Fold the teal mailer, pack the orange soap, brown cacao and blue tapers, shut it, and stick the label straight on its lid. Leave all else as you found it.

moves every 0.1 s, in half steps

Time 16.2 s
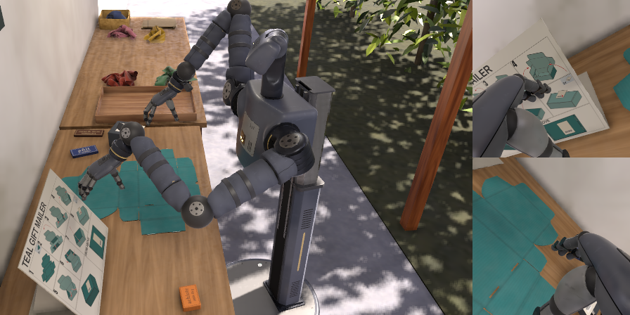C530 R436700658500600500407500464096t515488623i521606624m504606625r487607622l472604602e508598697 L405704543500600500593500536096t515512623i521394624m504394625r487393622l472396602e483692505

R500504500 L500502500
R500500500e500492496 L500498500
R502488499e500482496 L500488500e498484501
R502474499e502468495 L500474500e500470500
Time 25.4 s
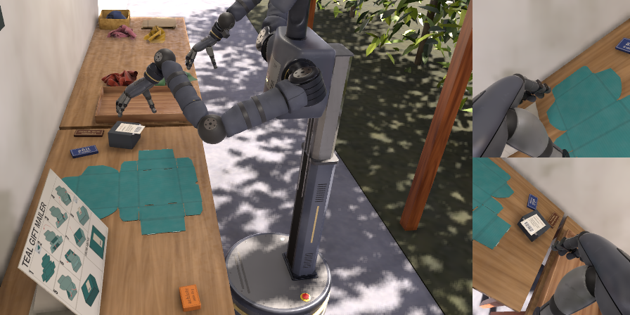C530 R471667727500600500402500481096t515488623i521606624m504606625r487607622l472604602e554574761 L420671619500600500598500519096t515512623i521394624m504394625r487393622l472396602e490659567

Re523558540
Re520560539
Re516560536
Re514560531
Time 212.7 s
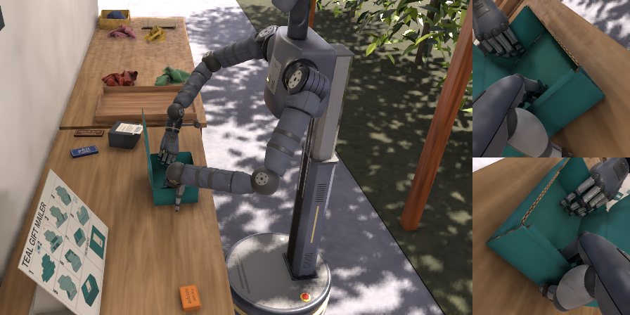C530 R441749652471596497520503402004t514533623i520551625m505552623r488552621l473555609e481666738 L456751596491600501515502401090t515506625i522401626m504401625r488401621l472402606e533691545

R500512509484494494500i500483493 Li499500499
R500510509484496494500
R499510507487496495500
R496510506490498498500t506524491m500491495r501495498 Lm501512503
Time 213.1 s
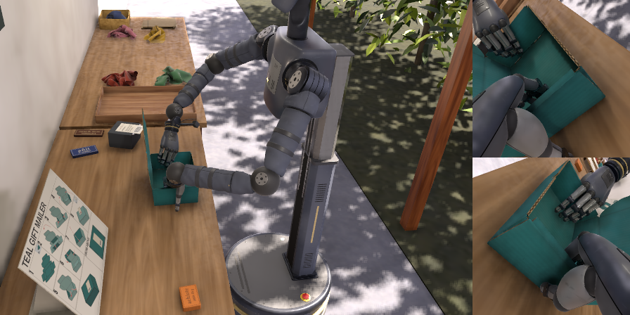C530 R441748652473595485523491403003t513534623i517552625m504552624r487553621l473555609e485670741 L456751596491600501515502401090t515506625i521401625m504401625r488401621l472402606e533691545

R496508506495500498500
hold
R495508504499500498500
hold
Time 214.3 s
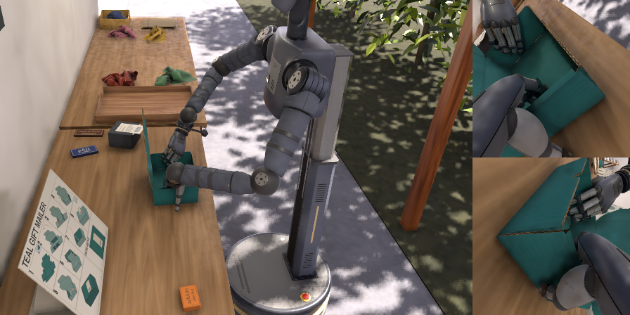C530 R442748652442580486522499402005t515532624i520551625m505552624r488552621l473555609e494676746 L456751596491600501514502401090t515506625i521401625m504401625r488401621l472402606e533691545

R500516504498502521500t503513496i500491496
R498522505t503512496m500495497
R496528506
R496534506
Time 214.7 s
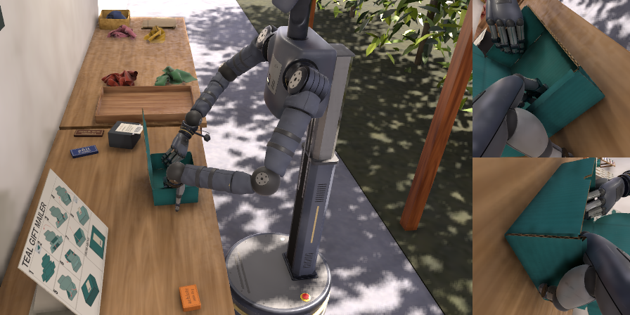C530 R442749652435574485521499402004t514531624i520550625m504551623r487552621l473555609e499680746 L456751596491600500515502401090t515506625i521401625m504401625r488401621l472402606e533691545

R496538506t502514496i500493498m500500501r500499500
R497542508
R497542508 Lm502511502
R494542507
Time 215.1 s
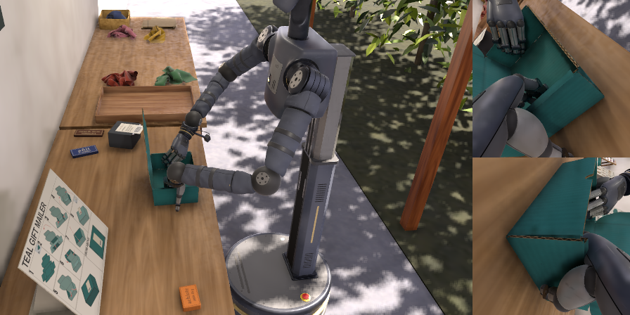C530 R442750652436575486520499402005t512531624i520550625m504552624r487552621l473555609e499680746 L457751596491600500515501401090t515506625i521401625m503401625r488401621l472402606e533691545

R494542507
Lm503511502
hold
hold
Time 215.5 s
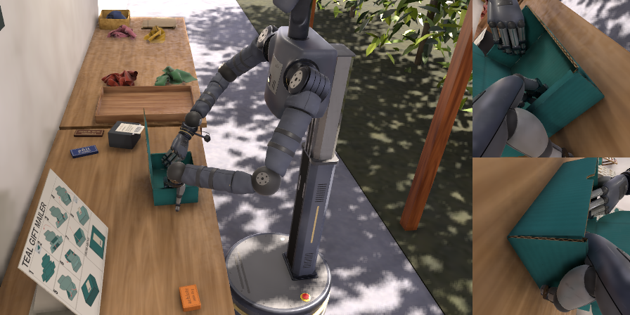C530 R442750652436576487520500402005t512531624i520550625m504552624r487551621l473555609e498680745 L457751596491600500515501401090t515506625i521401625m503401625r488401621l472402606e533691545

Rm500499499
hold
R496540506t503509498i500496498
R495544504t500501500i500499500m500500501r500499500 Lm503511502
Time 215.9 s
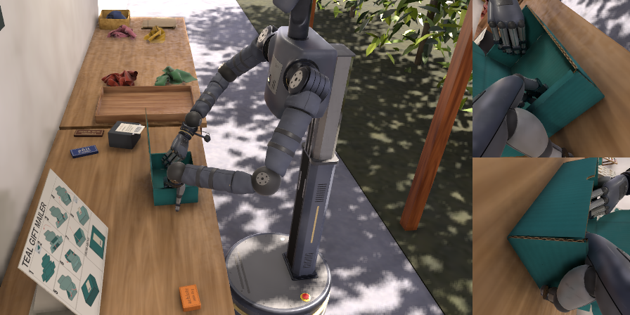C530 R442750652436576487520500402006t511530624i521550625m504552624r487551621l473555609e498681745 L457751596491600500515501401090t515506625i521401625m504401625r488401621l472402606e533691545

R495546504t500499500i500501500m500501501r500501500l500501500
R495544504t501499499i500504500m500503500r500503500l500503500
R497532503503500501500t501498500i500507501m500505500r500505500l500504500
R500496509504502489500t502497499i500512500m500510500r500508500l499509500
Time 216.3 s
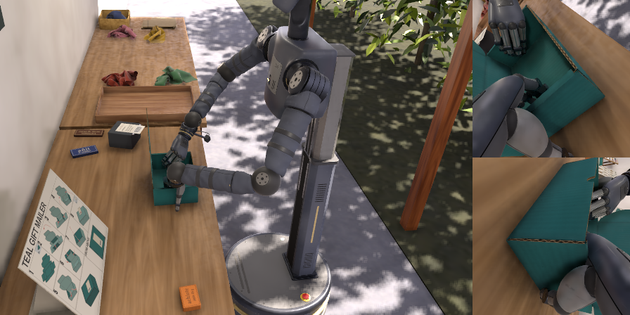C530 R443751651439578487520500402012t511526624i520549625m504556624r487555621l473559609e498680745 L456751596491600500515502401090t515506625i521401625m504401625r488401621l472402606e533691545

R504452514506504475500t503488500i501525500m500517501r500517500l499515501
R507404515506506464500t503489500i501528497m500515501r500514500l500514501
R513390520505516458500t502495501i501519499m500511501r500510500l500511500
R517414534500538461500t501502500i500505500m500505500r500507501
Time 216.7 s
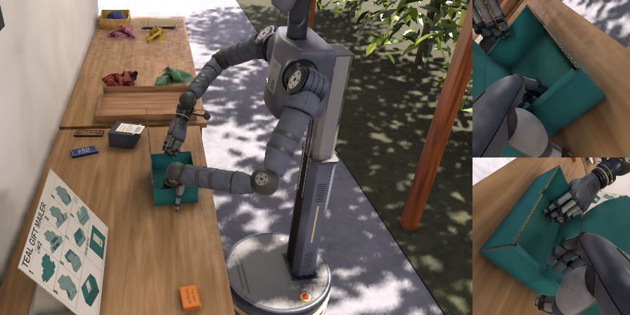C530 R446732656460592495510499400044t514516624i521578624m504573626r487571621l473575609e491667751 L456751596491600500515502401090t515506625i521401625m505401625r488401621l472402606e533691545

R517444543495558465500i500498501 Lm501511503
R514468551493568470500i500497501r500503500
R510478552493570475500
R510482552494572476500
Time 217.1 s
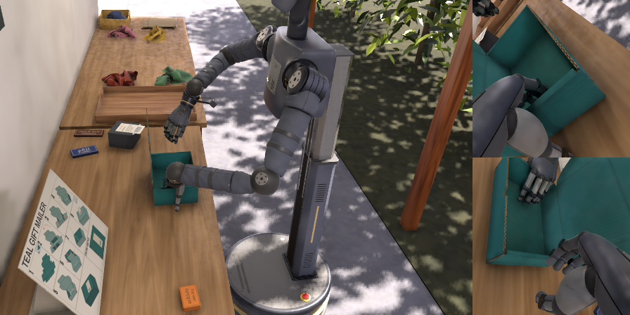C530 R451724668481598505460497409041t515519624i521575625m504574625r487575621l472577609e499665759 L456751596491600500515502401090t515506625i521401625m505401625r488401621l472402606e533691545

R506484548492572477500
R497484541488572477500
R487486534481570478500
R476490529476568480500 Lm501511503
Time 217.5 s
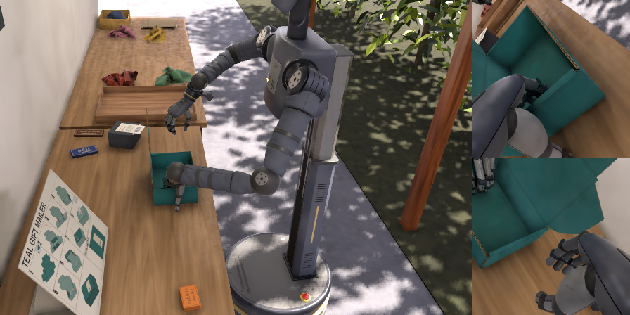C530 R451720677499600498418498443040t515519624i521575625m504574625r487575621l472577609e506664764 L456751596491600500515502401090t515506625i521401625m505401625r488401621l472402606e533691545

R469492523473566484500
R469492518476560485500 Lm500510502
R475494513482548489500
R485500505490524493500
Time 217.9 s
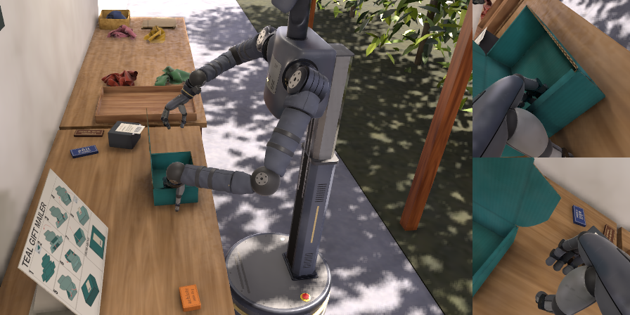C530 R446717681504598480402500479040t515519624i521575625m504574625r487575621l472577609e509666764 L456751596491600500515502401090t515506625i521401625m504401625r488401621l472402606e533691545

R493504499497506499500
hold
Lm501510503
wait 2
R498504496
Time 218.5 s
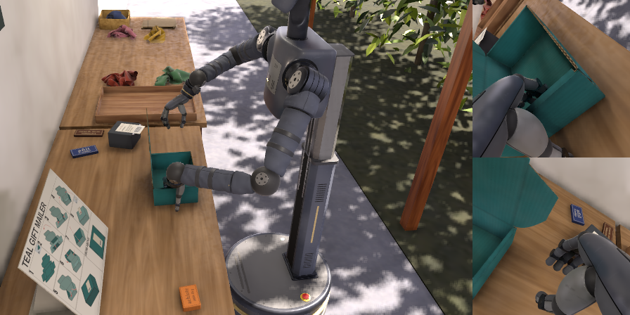C530 R446717681504598480402500480040t515519624i521575625m504574625r487575621l472577609e509666764 L456751596491600500515502401090t515506625i521401625m504401625r488401621l472402606e533691545

hold
hold
R479504492482500495500 L507536490
R457502487461500491500
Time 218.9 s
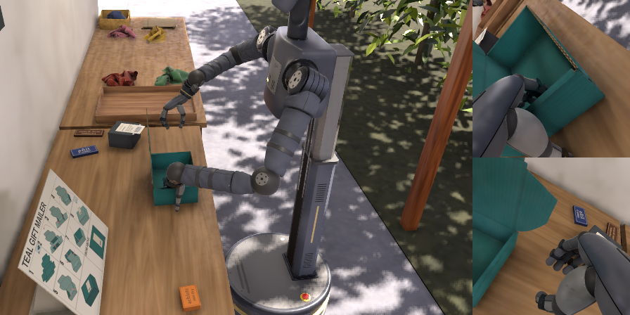C530 R444717679507596471402501480040t515519624i521575625m504574625r487575621l472577609e509666764 L456751596491600501515502401090t515506625i521401625m504401625r488401621l472402606e533691545

R441500487449500488500e495486504 L506538489
R434500484441502487500 Lm501510503
R429500484440502488500e486514484
R426500483445502490500e490546467
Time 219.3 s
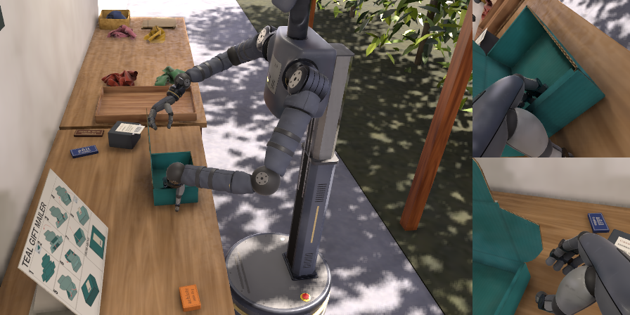C530 R431716674515574435402501479040t515519624i521575625m504574625r487575621l472577609e507666763 L456751596491600501515502401090t515506625i521401625m504401625r488401621l472402606e533691545

R421500481450504492500e491572445
R407504474464502494500
R394506464481502497500
R418504440
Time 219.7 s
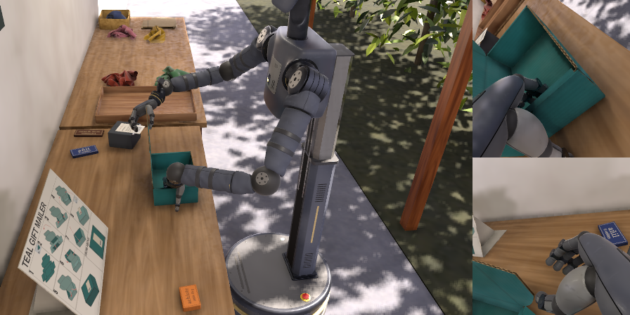C530 R411714667516557419402500481040t515519624i521575625m504574625r487575621l472577609e500680747 L456751596491600501515502401090t515506625i521401625m504401625r488401621l472402606e533691545

R461506428 Lm500509503
R507504457502500499500
R538502496
R553506511
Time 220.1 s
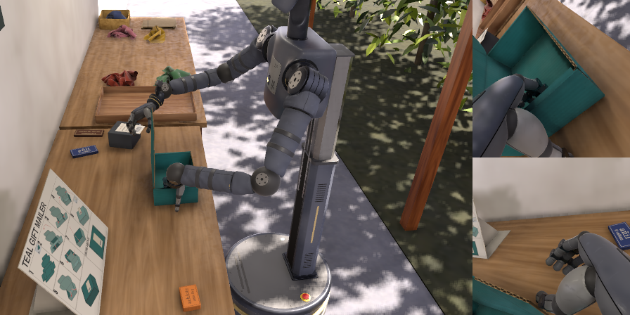C530 R413714660516557420402500480040t515520624i521575625m504574625r487575621l472577609e497681744 L456751596491600501514503401091t515506625i521401625m504400625r488401621l472402606e533691545

R556510503t501500501
R553512487t501499501
R549512473
R538510463t501496500
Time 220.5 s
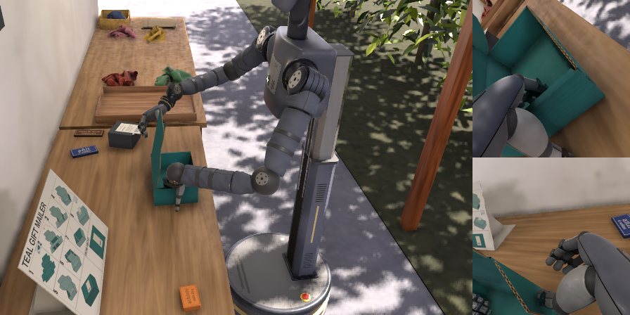C530 R427715658516557420402500481037t514523624i521575625m504574625r487575621l472577609e504680750 L456751596491600501514502401090t515506625i521401625m504401625r488401621l472402606e533691545

R526506455
R513504450t502494501e491504489
R506502449t503494501
R500500447
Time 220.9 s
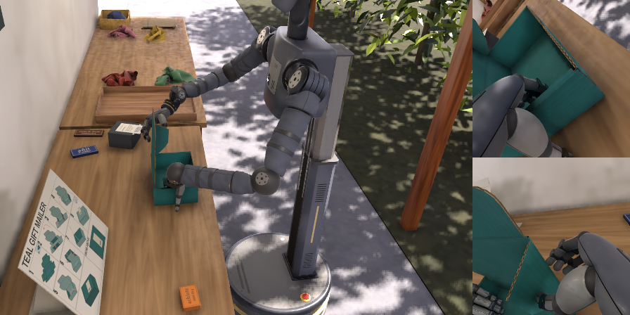C530 R430715649516557420402500480041t514518625i521575625m504574625r487575621l472577609e503681748 L456751596491600501514502401090t515506625i521401625m504401625r488401621l472402606e533691545

R497500449t503496500
R496500467t503498500
Rt503500500
R494504496t503501500
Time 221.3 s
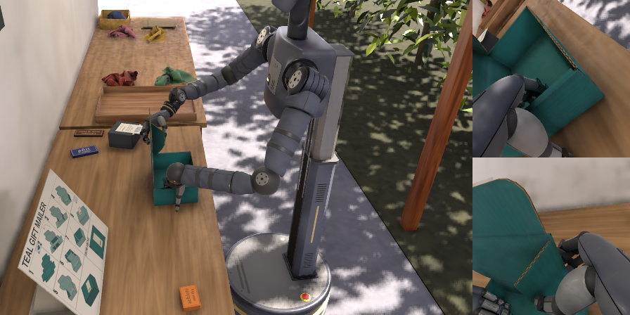C530 R430714644516557420402500480044t515516624i521575625m504574625r487575621l472577609e502683745 L456751596491600501514502401090t515506625i521401625m504401625r488401621l472402606e533691545

Rt503502500
Rt502502500
R494506496t501500500i500498500m500498500r500498500l500497500
R494506492t499500500i500495500m500495500r500495500l500495500 Lm501508503
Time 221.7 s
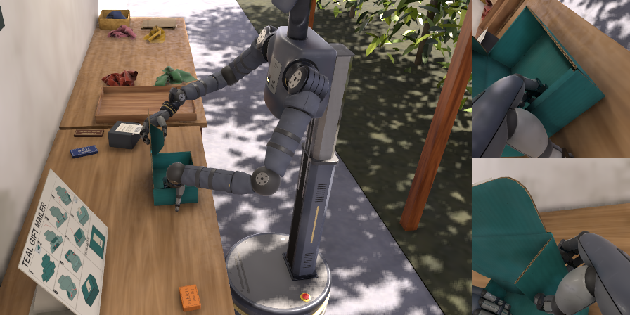C530 R430714643516557420402500480042t515516624i521573625m504573625r487574621l472575609e501684744 L456751596491600501515502401090t515506625i521401625m504401625r488401621l472402606e533691545

R492508486l500495500
R491508484i500495500m500498500r500495500l500495500
R489508485i500495500m500502500r500495500l500495500
R488508488i500495500m500502500r500495500l500495500
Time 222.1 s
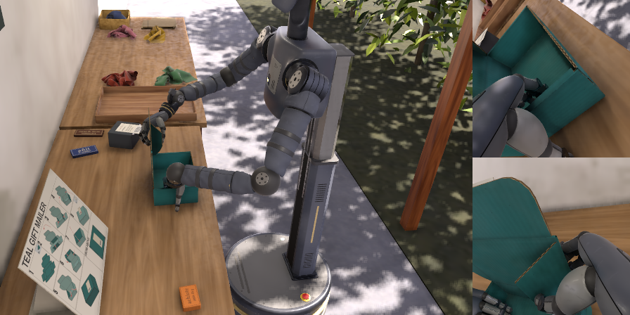C530 R429714641516557420402500480038t514516624i521567625m504571625r487567621l472568609e500684742 L456751596491600501515502401090t515506625i521401625m504400625r488401621l472402606e533691545

R486508489t501501500i500495500r500495500l500495500
R487506491i500495500r500495500l500495500
R489506490i500495500r500495500l500495500
R490506492i500495500r500495500l500495500
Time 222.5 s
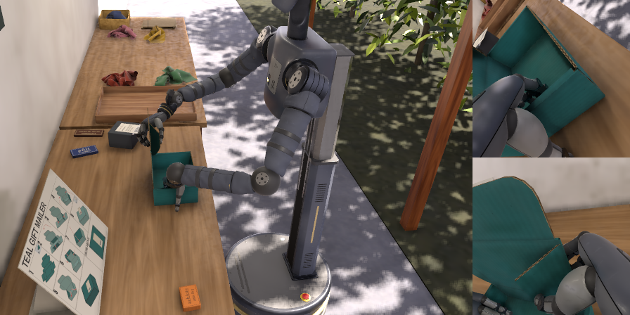C530 R427715639516557420402500480035t515516624i521561625m504572625r487561621l472562609e499685740 L456751596491600501515502401090t515506625i521401625m504401625r488401621l472402606e533691545

R490506492i500495500r500495500l500495500
R490506492i500494500r500495500l500495500
R490506493i500494500r500495500l500495500
R491506495i500494500r500495500l500495500
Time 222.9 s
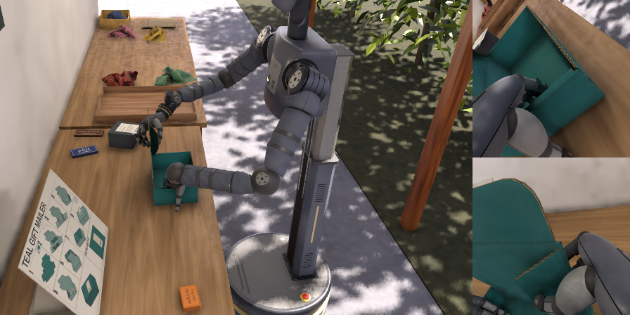C530 R426714639516557420402500480033t515515624i521555626m504572625r487555622l472556609e498685739 L456751596491600501515502401090t515506625i521401625m504401625r488401621l472402606e533691545

Rt501514498i500496498m500498499r500503500l500504500
R494506496t502526495i499492496m500495499
Rt503534491i499487493m500492498
Rt502524493i499486493r501500500
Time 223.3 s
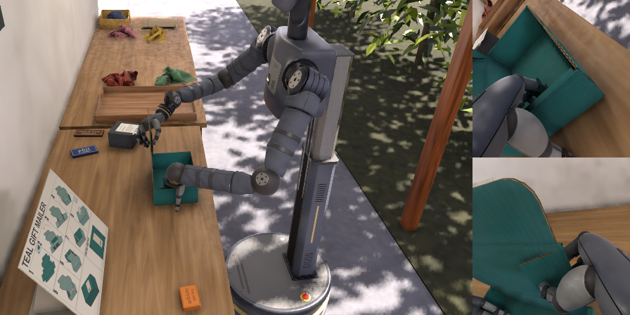C530 R426715638516557420402500480012t516533622i520552624m504567624r487558622l472560609e498685739 L456751596491600501515502401090t515506625i521401625m504400625r488401621l472402606e533691545

Rt500511497i499484494m500494499r501497499l500496500 Lm500508502
Rt499503500i500487497m500498501r500498499l500495500
Rt500502500i501489497m500500501
Ri500490496 Lm501509503
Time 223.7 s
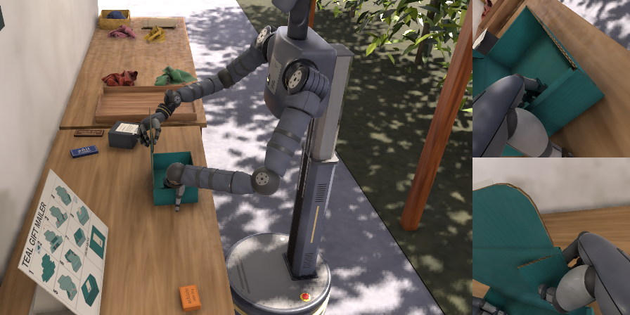C530 R426714638516557420402500481011t515530624i521549625m504563624r488556621l472556609e498685739 L456751596491600501515502401091t515506625i521401625m504400625r488401621l472402606e533691545

Rt500514496i498487494m500496499l500497500
R496506495t500510498i499490496m500497500l500497500
R498506495t500510498
Rt500510497
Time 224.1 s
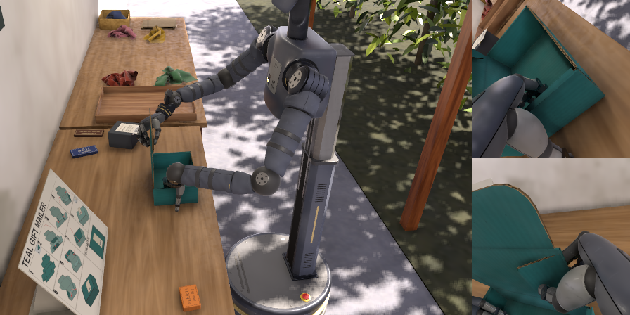C530 R426714638516557420402500481010t515530624i522549625m504560624r487556621l472553609e498685739 L456751596491600501515502401090t515506625i521401625m504400625r488401621l472402606e533691545

R497506493t500514496i498488495m500499500
Rt501517495i497486494m500498499r500499500
Rt501520494i497485493m500498499
Rt501523492i497484492m500498499 Li500500501
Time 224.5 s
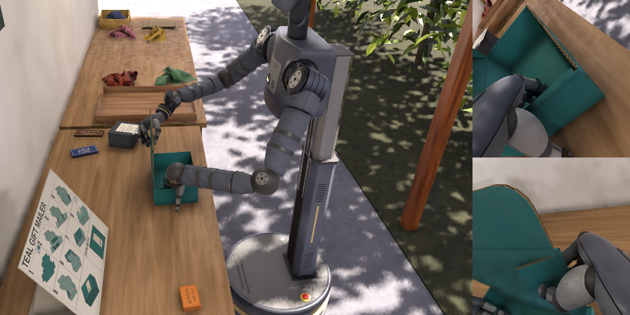C530 R426715638516557420402501481008t515530624i523548625m504558623r487555621l473553609e498685739 L456751596491600501515502401090t515506625i521401625m504401625r488401621l472402606e533691545

Rt502526490i496483492m500498499r500498499
R495506498i497481491m500498499
Rt503525491i498478489m500496499l500497500
Li501500499
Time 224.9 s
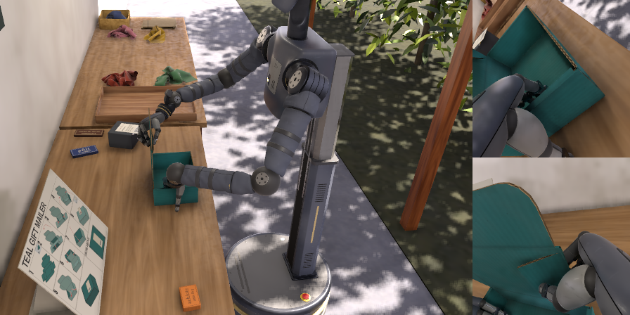C530 R426714638516557420402500481005t515532624i521549625m504555622r487554620l472551610e498685739 L456751596491600501515502401090t515506625i521401626m504400625r488401621l472402606e533691545

Li501499499
R495506498t502526490l501497499 Li500500499
hold
Lm500510503
hold
Rt501521493i498483492l501499499
Rt500508498i499493497l500499500
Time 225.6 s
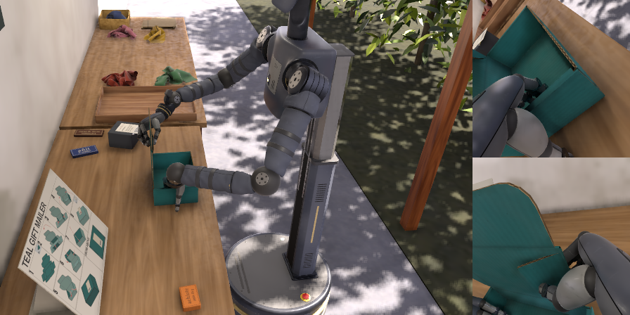C530 R426714638516557420402500480005t515531624i521549625m504553622r487554620l472551609e498685739 L456751596491600501515502401090t515506625i521400625m504400625r488401621l472402606e533691545

Rt500499500i500501500m500501500r500501500l500501500
Rt500498500i500502500m500502500r500502500l500502500
Rt500497499i500503500m500504500r500504500l501501499
Rt500497499i500504500m500505500r500505500l500504500 Lm501510504
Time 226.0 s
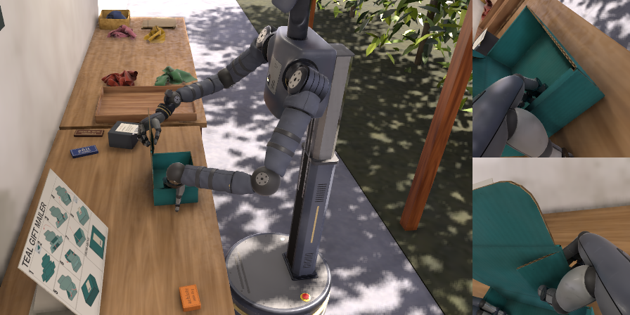C530 R426714638516557420402500480012t515527624i521553626m504556622r487557620l473553609e498685739 L456751596491600501515502401090t515506625i521400625m504400625r488401621l472402606e533691545

Rt500490500i500519500m500513502r500509501l499517500
Rt500481501i500525500m500517503r500520502l499526500
Rt501474500i500526500m500527503r500526501l500526501
Rt501467497i500526499m500529501r500522502l499526497
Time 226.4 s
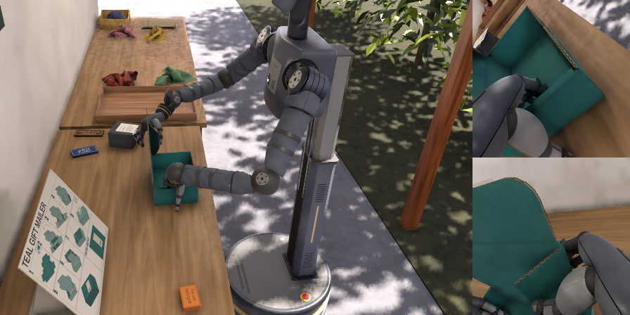C530 R426714638516557420402500480063t515503624i521581626m504581625r487581622l472583611e498685739 L456751596491600501515502401090t515506625i521401625m504401626r488401621l472402606e533691545

Rt502469494i500519500m500523501r500522500l500520495 L507538490m500509503
Rt503481495i500513499m500513500r500515500l501514495
Rt501500501i500506500l501506497
Rt499510504 Lm501509502
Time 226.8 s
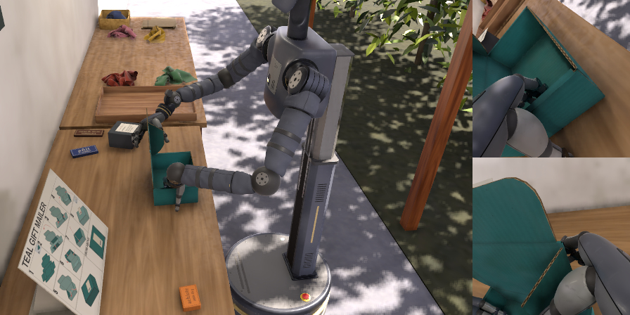C530 R426714638516557420402500480096t517481621i521599626m504599626r487599622l473598606e498685739 L456751596491600501515502401090t515506625i521401625m504401626r488401621l472402606e533691545

R496506502t498513505
R506506528t498510503 Lm501508502
R518506560t498507502 L506532489487500495500
R518506593505500502500t498505501 L510500489487496499500
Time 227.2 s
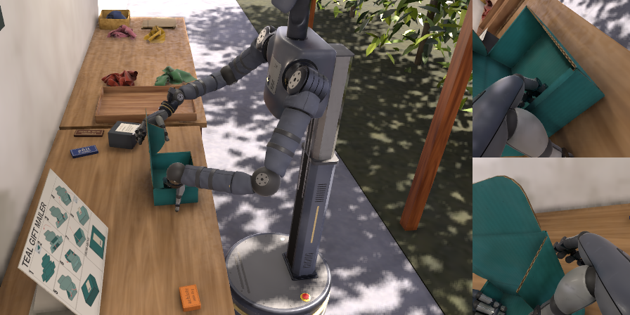C530 R428715645516557420402500481092t515493624i521599626m504599626r487599622l473596606e501683744 L456751596491600501515502401091t515506625i521400625m504400625r488401621l472402606e533691544

R513506612514500502500t500501500 L512456488487492506500
R533500603533498505500t500501500e526426583 L513410490492484512500
R564496583550496508500t501500500 L517386488496476515500m500496499
R585502538559496509500 L526406480500462509500m499493498
